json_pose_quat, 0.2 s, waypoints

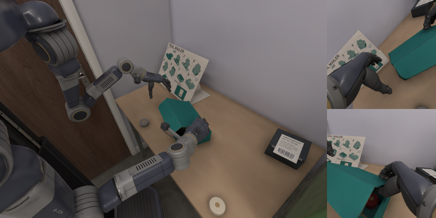R 507 75 115, 14 69 -71, 87 25 42, 29, tips 15 24 125, 21 69 125, 4 68 125, -13 70 122, -28 72 109. L 406 306 169, 12 1 -99, -99 -8 -12, 92, tips 15 7 124, 21 -100 126, 4 -101 125, -13 -101 122, -28 -99 105. Base. Camera 330 -366 649, 9 74 -66, 97 -22 -12
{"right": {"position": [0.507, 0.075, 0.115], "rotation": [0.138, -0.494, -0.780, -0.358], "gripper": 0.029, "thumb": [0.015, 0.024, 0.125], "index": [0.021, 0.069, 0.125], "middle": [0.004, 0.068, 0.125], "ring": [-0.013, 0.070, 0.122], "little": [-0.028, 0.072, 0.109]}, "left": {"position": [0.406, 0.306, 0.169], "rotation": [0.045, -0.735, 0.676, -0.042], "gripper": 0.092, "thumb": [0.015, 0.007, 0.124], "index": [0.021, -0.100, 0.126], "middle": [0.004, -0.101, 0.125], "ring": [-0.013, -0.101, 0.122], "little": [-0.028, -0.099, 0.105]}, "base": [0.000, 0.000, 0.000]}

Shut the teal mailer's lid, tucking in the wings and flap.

{"right": {"position": [0.505, 0.074, 0.111], "rotation": [0.143, -0.497, -0.779, -0.354], "gripper": 0.016, "thumb": [0.016, 0.028, 0.124], "ring": [-0.013, 0.061, 0.120]}, "left": {"position": [0.413, 0.271, 0.168], "rotation": [0.044, -0.734, 0.676, -0.042], "little": [-0.027, -0.100, 0.105]}, "base": [0.000, 0.000, 0.001]}
